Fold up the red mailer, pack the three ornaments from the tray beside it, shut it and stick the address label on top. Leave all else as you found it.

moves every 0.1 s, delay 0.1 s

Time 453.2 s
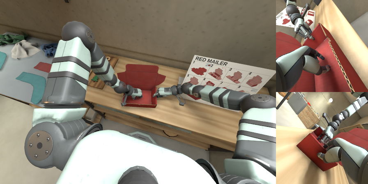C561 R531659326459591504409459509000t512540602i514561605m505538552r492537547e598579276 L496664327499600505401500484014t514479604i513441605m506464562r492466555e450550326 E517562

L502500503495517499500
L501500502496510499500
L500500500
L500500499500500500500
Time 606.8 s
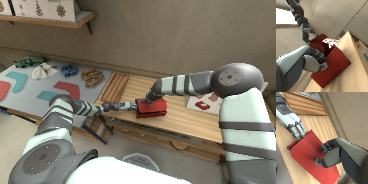C552 R516646338502598478490522597030t513521603i517565606m504561605r489564602e556544291 L490670339568572510428569491012t513467602i518445605m504442605r489448601e411599310 E514553

Rm500507500
Rm500508500
Ri500499500m500506500
Rm500502500
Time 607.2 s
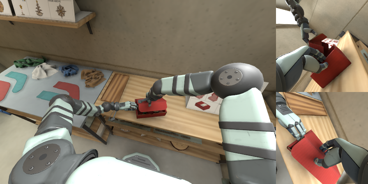C552 R516646338502598478491522597034t513521604i517566606m504569605r489564602e556544291 L490670339568572510428569491012t513467602i518445605m504442605r489448601e411599310 E514553

Ri501498499m500497500
Rm500495500
Ri501497498m500495500
Rm500496500
Ri500498500m500494500
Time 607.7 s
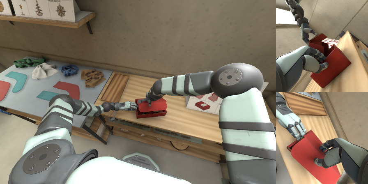C552 R516646338502598478491522597033t513521604i518564604m504567605r489564602e556544291 L490670339568572510428569491012t513467602i518445605m504442605r489448601e411599310 E514553

Ri499500501m500492500
Ri499502501m500490499
hold
Rm501495498
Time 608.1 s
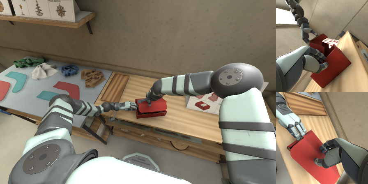C552 R516646338502598478490522597030t513521604i518564605m504561605r489564602e556544291 L490670339568572510428569491012t513467602i518445605m504442605r489448601e411599310 E514553

Rm501500498
Rm501505499
Rm500511500
Rm499514501
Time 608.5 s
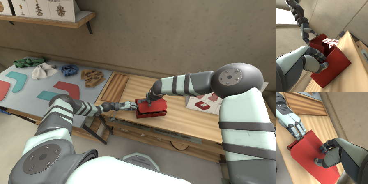C552 R516646338502598478490522597030t513521604i517565605m505561603r489564602e556544291 L490670339568572510428569491012t513467602i518445605m504442605r489448601e411599310 E514553

Rm498513502
Ri500500501m499503502
Rm500494501
Ri501500501m501491500
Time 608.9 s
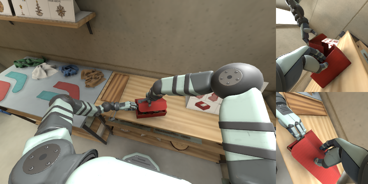C552 R516646338502598478490522597036t513521604i517566605m503573606r489564602e556544291 L490670339568572510428569491012t513467602i518445605m504442605r489448601e411599310 E514553

Ri501500501m500493499
hold
Ri501500500m500494499
Ri500499499m500493499
Ri499502498m501492499
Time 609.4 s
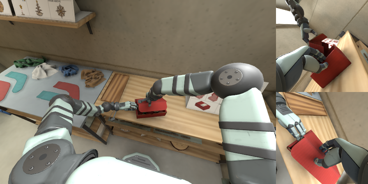C552 R516646338502598478491522597032t513521604i519565606m504565605r489564602e556544291 L490670339568572510428569491012t513467602i518445605m504442605r489448601e411599310 E514553

Ri499500498
Ri499500500m501496500
Rm500500501
Ri500500501m500504501
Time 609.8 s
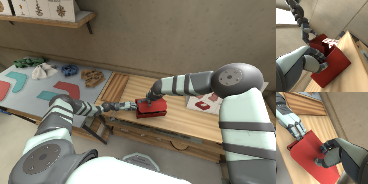C552 R516646338502598478491522597030t513521604i517566605m504560605r489564602e556544291 L490670339568572510428569491012t513467602i518445605m504442605r489448601e411599310 E514553

Rm499508501
Rm499511500
Rm498510499
Rm499505499
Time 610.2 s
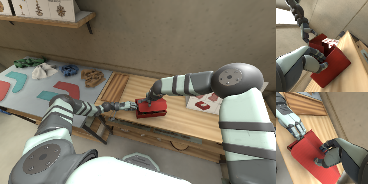C552 R516646338502598478490522597034t513521604i518566605m504569605r489564602e556544291 L490670339568572510428569491012t513467602i518445605m504442605r489448601e411599310 E514553

Rm500497500
Ri500499500m501493500
hold
Ri501499500m501496500
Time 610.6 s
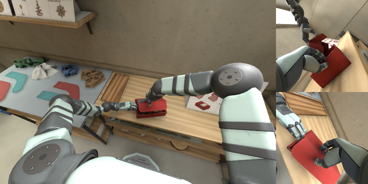C552 R516646338502598478490522597033t513521603i517566605m503567605r489564602e556544291 L490670339568572510428569491012t513467602i518445605m504442605r489448601e411599310 E514553

Ri501499500m501496500
Rm501494500
Rm500492500
Ri499500500m500492500
Rm499494499
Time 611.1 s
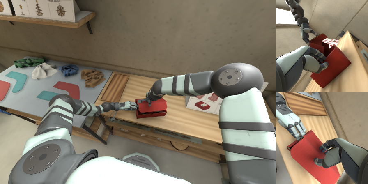C552 R516646338502598478491522597031t513521604i518565605m504563605r489564602e556544291 L490670339568572510428569491012t513467602i518445605m504442605r489448601e411599310 E514553

Rm499497499
R501501499502500500500m499501499
R501502500505501500500m499505499
R501502499507501501500m500509499
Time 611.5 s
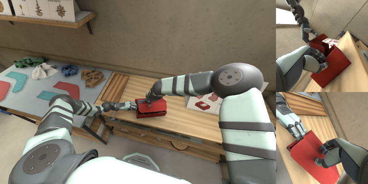C552 R516646338502598480490520598030t513521604i517565605m503560604r489564602e556544291 L490670339568572510428569491012t513467602i518445605m504442605r489448601e411599310 E514553

R501502498509500501500m501511500
R501502497511500501500m502510501
R501503496511500502500m501500501
R501504497511500502500m500494501
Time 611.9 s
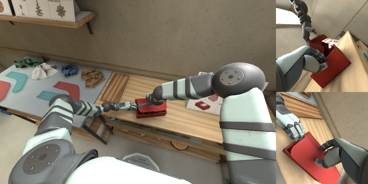C552 R516646338501600494491506599035t513521603i517565605m504572605r489564602e556544291 L490670339568572510428569491012t513467602i518445605m504442605r489448601e411599310 E514553

R501505497511500501500
R501506497512500501500m500495500
R501506497512500501500m500498500
R501507498512500502500
